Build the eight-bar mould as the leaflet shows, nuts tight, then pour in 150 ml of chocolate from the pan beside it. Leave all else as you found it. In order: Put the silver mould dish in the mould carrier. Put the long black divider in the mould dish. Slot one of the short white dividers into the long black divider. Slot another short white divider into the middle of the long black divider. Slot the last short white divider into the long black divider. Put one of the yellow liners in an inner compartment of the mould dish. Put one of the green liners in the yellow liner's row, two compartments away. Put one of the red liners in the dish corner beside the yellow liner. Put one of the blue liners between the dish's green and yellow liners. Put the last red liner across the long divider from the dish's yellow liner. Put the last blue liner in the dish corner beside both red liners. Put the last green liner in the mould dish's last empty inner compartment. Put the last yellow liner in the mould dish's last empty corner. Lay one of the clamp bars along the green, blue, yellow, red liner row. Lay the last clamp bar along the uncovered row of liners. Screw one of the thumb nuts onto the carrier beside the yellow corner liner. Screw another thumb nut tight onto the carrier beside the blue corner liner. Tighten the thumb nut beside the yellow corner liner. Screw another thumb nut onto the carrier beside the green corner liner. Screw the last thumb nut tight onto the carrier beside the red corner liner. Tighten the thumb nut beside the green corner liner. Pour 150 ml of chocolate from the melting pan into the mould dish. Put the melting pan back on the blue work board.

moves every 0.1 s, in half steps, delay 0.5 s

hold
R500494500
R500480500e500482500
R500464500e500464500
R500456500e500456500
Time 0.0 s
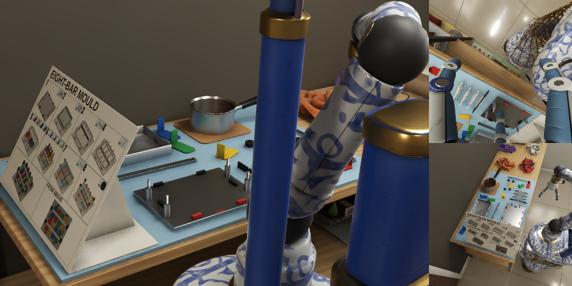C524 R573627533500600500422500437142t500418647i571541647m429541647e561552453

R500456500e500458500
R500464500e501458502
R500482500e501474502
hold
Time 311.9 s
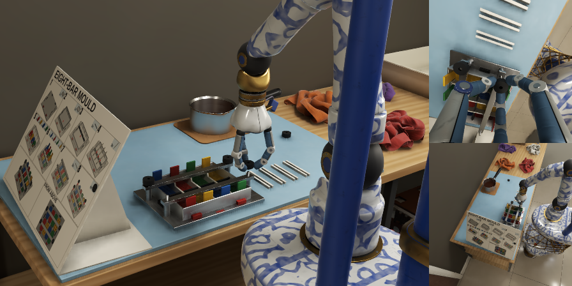C524 R522651560501600500538500408021t500483646i517509646m483510646e557534512

R504502507
R502504503
R499504498
R497506495
R498506497
R498504501
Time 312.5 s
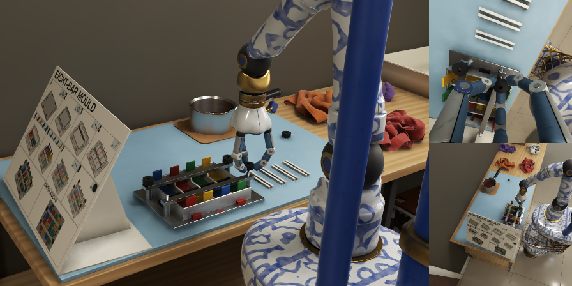C524 R522652561500600500538500408021t500483646i517509646m483510646e557534512

R497502502500504500500t500511495i488492494m512492493
R496502500500526500500
R496502497500542500500
R496500497500508500500
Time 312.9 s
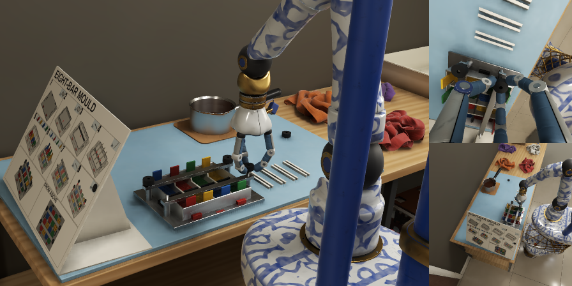C524 R522653560500600500538500408021t500483646i517509646m483510646e557534513

R498500497500472500500i486493494m510491495
R500500496501494502500
R502500495501528502500
R503500496500506500500
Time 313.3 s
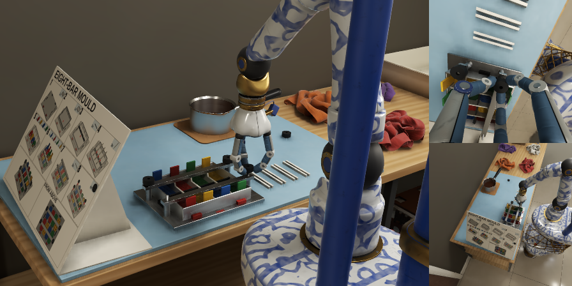C524 R522653561501600500526500403021t500483646i518509646m484510645e557534513

R503502498497470499500
R504502500497494499500
R503500501500530500500
R501500502500506500500
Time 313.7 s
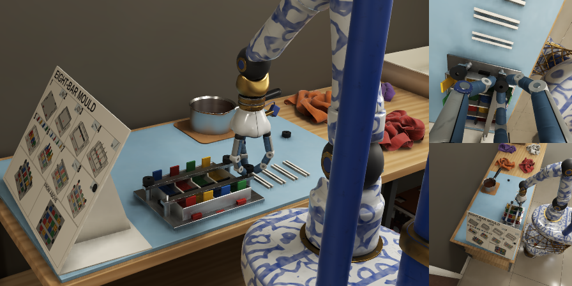C524 R522653560500600501526501403021t500483647i518508646m485510646e557534513

R500500504500470500500
R497500504500494500500
R497500502500530500500
R497500502500506500500
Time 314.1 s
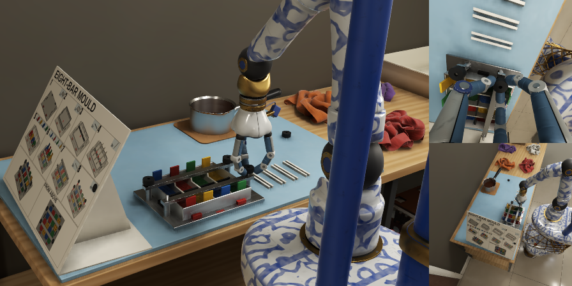C524 R522654560501600500526500403021t500482647i516509646m483509646e557534513

R496500500500466500500
R497500499500466500500
R499502498
R502504499
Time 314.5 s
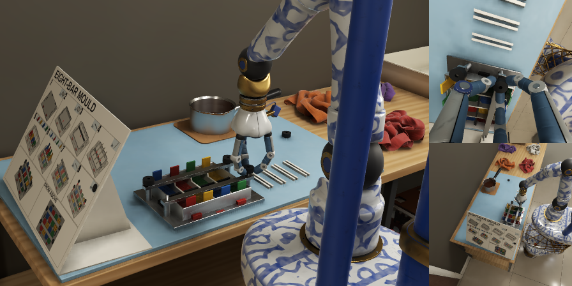C524 R522654561501600500525500403021t500483647i516509646m483509646e556534514

Ri489491493m512492493
R500502500
hold
hold
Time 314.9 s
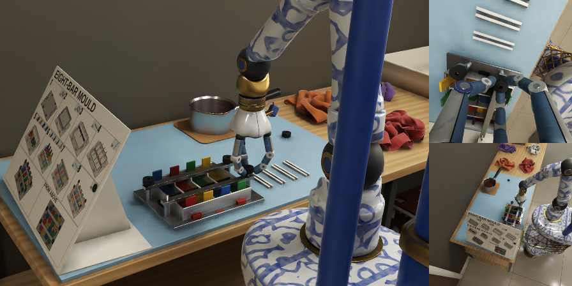C524 R522654561501600500538499407021t500483647i516510646m483509646e556534514

R500502500500504500500
R500506500500512500500
R500506500500528500500
R500506500501544502500
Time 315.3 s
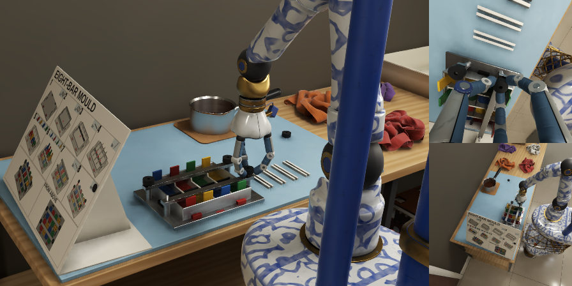C524 R522655561501600500538500407021t500483647i517509646m484509646e556534514

R502506499501564502500i487493494m510491494
R502506499500584500500
R501506497500602500500
R501504497500612500500
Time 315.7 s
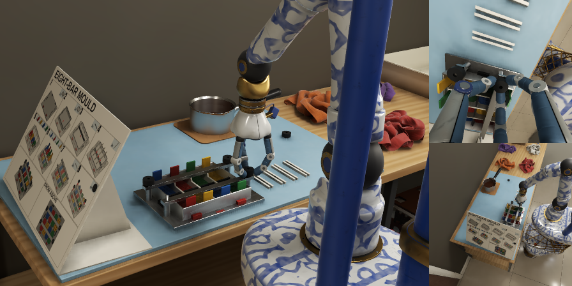C524 R522655561501600500531500405021t500483646i517509646m484510646e556534515

R501504497498616501500
R501506497498618501500
R501504497500618500500
R498504497501618502500
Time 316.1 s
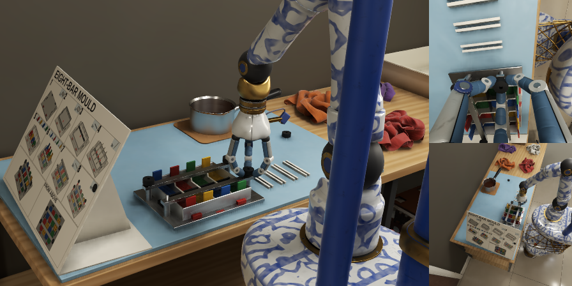C524 R522655561500600500478501402021t500483646i518508646m484510645e556534514

R498504497501618502500
R498504497499618503500t500512494i489494495
R497504499498618501500
R497504499498618501500
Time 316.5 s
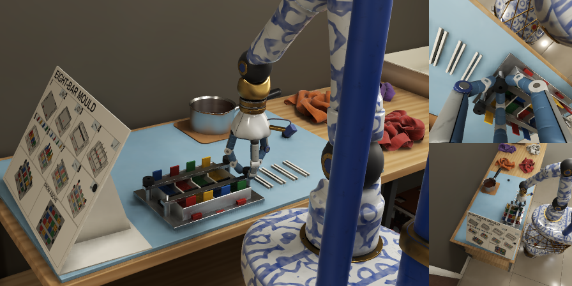C524 R522655560501600500411501454021t500483647i517509646m484509645e555534514

R497504499501618502500
R497504499501616502500
R497504499501616502500i491492495
R497504499501618502500
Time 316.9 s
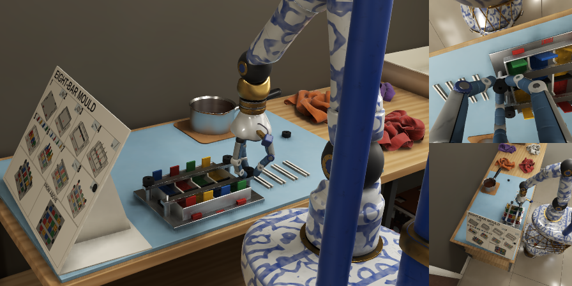C524 R522655560500600500408500540021t500483646i516509646m482509646e555534513

R497504499501618502500
R497504499498618501500
R498504501498618501500
R498504501501618502500
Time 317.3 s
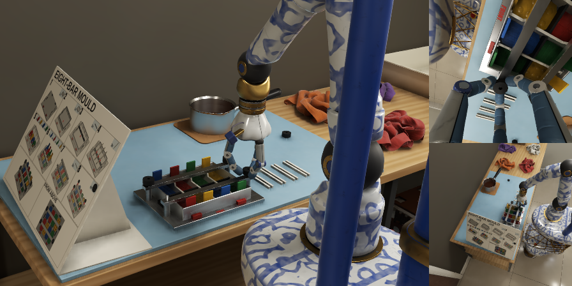C524 R522655560501600500472500596021t500483646i515510646m482509646e554534513

R498504501503616501500
R498504501500618500500
R500504500500618500500
R500502500501614502500
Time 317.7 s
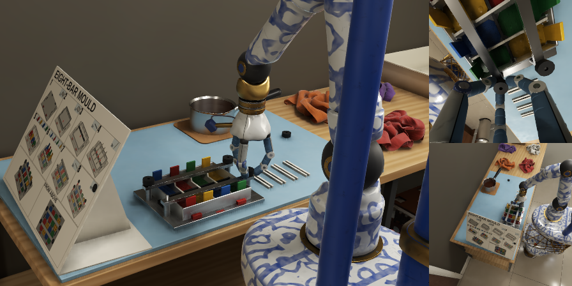C524 R522656560501600500557500582021t500484646i516510646m482510646e553534513

R500500500501600502500
R500496500500582500500i488491494
R499492498500562500500
R500492500500542500500
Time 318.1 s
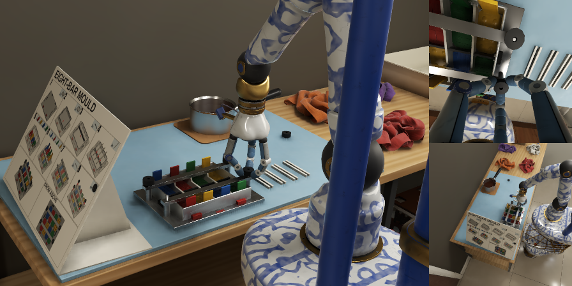C524 R522656561501600500600499508021t500484646i517510646m483510645e553534513

R500492500500522500500
Ri487493494
hold
hold
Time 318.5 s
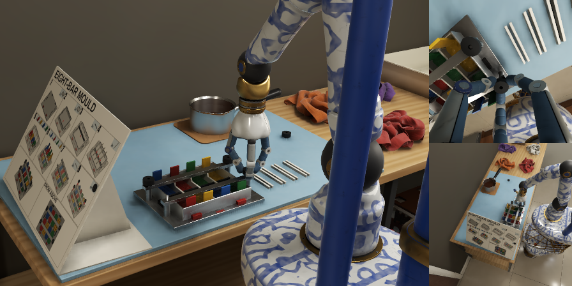C524 R522655561501600500582499442021t500483646i518509646m484510645e553534512

Rt500506498i493496497m505495498
R500494500500498500500t500499500i500499500m501500500
R500496500500496500500i501500500m499500500
R499496498500492500500t500498499i502501499m499501499
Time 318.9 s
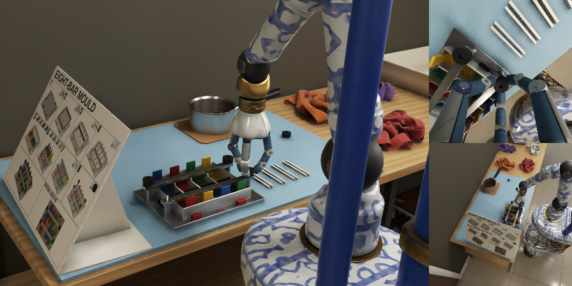C524 R522655560501600500572499431021t500483646i518509647m484510646e553534512

R499498498500486500500i502501499m498501499
R500500500500478500500t500497500m498501500
R500500500500458500500t500493501i504503500m495503501
R500500500500438500500i503503500m496502501
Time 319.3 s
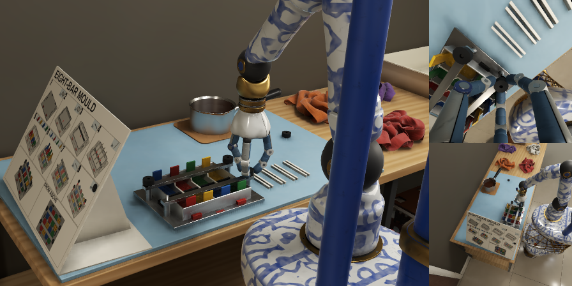C524 R522655561501600500574499432024t500481647i519509647m483511647e553534512

R502500499500414500500t500495500m496501500
R502500499500394500500
R502500499500388500500m499500500
R500500500499386498500
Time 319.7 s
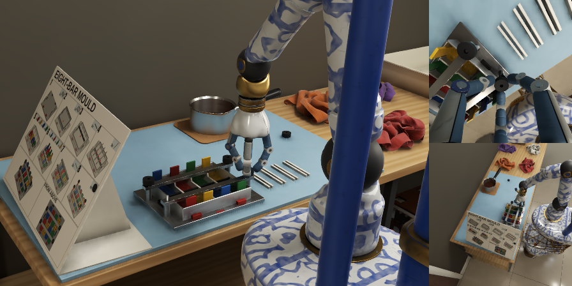C524 R522654560501600500586499448030t500478646i521511647m481512646e553534512

R500500500499384498500
R500500500500384500500
R500500500500386500500
R500498500499386498500
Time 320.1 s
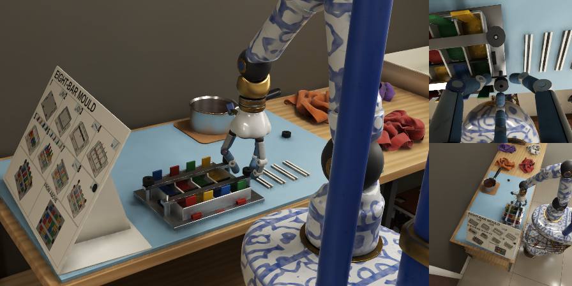C524 R522654560500600500598500520037t500473646i524513647m477513646e554534512

R500498500499386498500
R500500500499386498500
R500500500499384498500
R500500500500384500500
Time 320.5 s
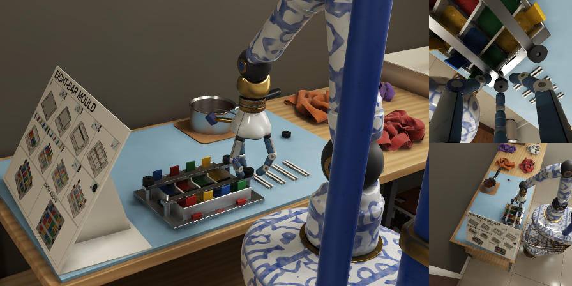C524 R522654560500600500547500588038t500473646i524513647m477513646e554534512

R500500500498386501500
R500500500499386498500
R501500502499384498500
R500500500499384498500
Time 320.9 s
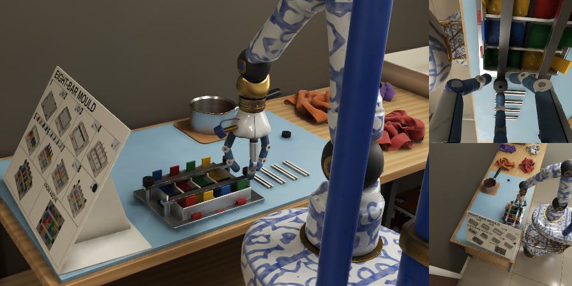C524 R522654560501600500463500593038t500473646i524513647m477513646e555534512

R500500500499386498500
R500500500500386500500
R500498500500386500500
R500498500499386498500
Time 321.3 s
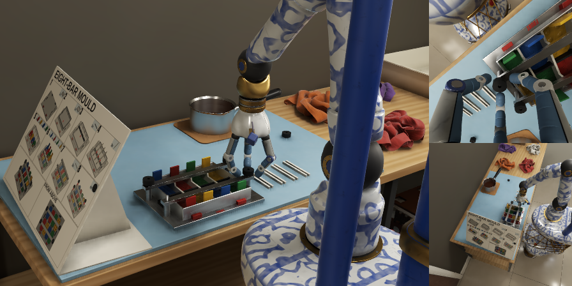C524 R522654560500600500405500531038t500473646i524513647m477513646e555534513

R500500500499386498500
R500500500500386500500
R502500499500384500500
R502500499500388500500
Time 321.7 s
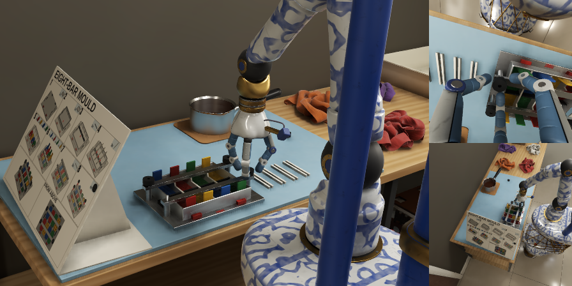C524 R522654560500600500415500447038t500473646i524513647m477513646e555534513

R500500500500406500500
R500498500500432500500
R500500500500462500500
R500500500
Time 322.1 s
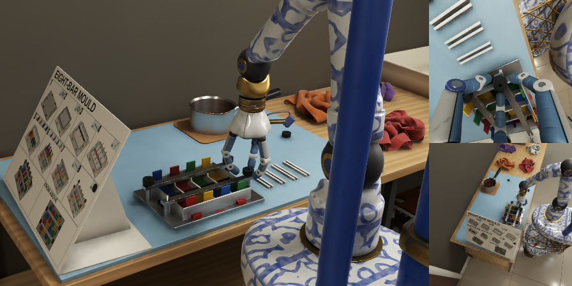C524 R522654560500600500485500401038t500473646i524513647m477513646e556534513

R500500500500498500500
hold
Rt500502500i497499500m502499500
Rt500504500i495498500m504498500
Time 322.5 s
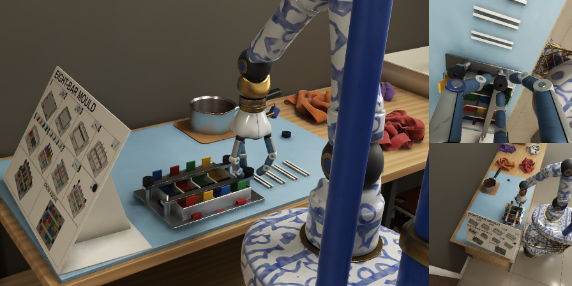C524 R522654560500600500538500407038t500473646i524513647m477513646e556534513

R500500500500502500500
Rt500504500i496498500m504498500
Rt500504500i496497500m504498500
R500498500500502500500t500504500i496497500m504498500
Rt500504500i499500500m504498500
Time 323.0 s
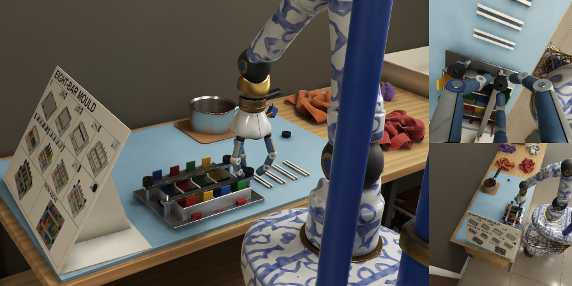C524 R522654560500600500539500408034t500475646i522512647m478513647e556534513

R500500500500504500500t500499500m504497500
R500500500500506500500i500500499m504497500
R500500500500518500500t500503499i496497498m502499499
R500500500500534500500t500508497i490494496m507496496
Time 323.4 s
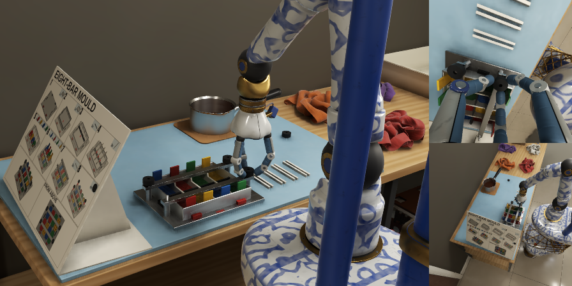C524 R522654560500600500537500407025t500479647i518510647m483510647e556534513

R500500500500556500500
R500500500500576500500t500508497i489495495m508494495
R500500500500592500500t500509497i488495495m509493495
R500498500500604500500t500510496i486494494m511492494
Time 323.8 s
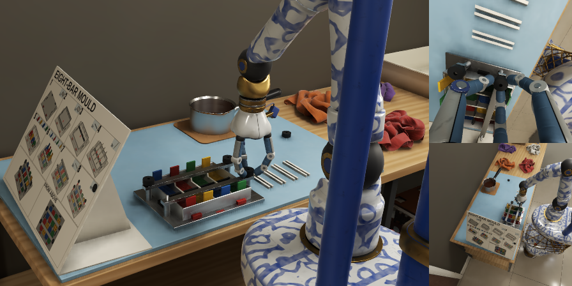C524 R522654560500600500531500405024t500479647i519510647m485509647e556534513

R500498500501610502500t500511495i485494493m512492493
R500500500501612502500
R500500500500612500500m513492493
R500498500500612500500
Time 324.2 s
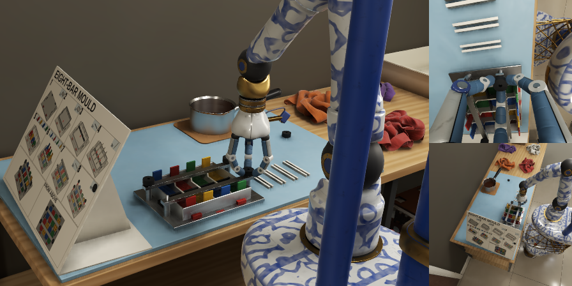C524 R522655560500600500477500403021t500480646i517509647m486509646e556534513

R499498498500612500500
R499498498501612502500
R499498498501612502500
R501498497501612502500
